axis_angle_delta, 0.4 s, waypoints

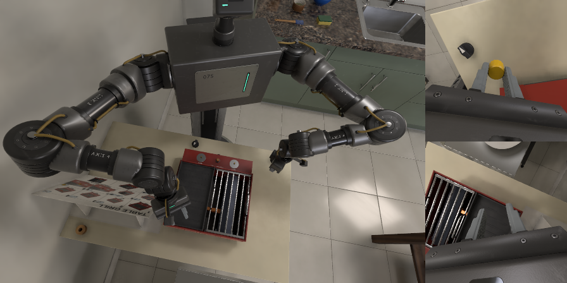R 519 -238 259, 42 11 -90, 25 -97 0, 38. L 365 217 105, 0 0 -100, 69 -73 1, 29. Base. Camera 613 -175 1027, -42 13 -90, 21 98 5

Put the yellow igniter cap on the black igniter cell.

right position: 0.0 -0.1 0.0; rotation: 0.99 -0.06 0.08 0.1
left position: -4.3 -14.0 6.1; rotation: 0.09 0.02 -1.00 3.4; gripper: 0.0
base: 0.0 0.0 0.0
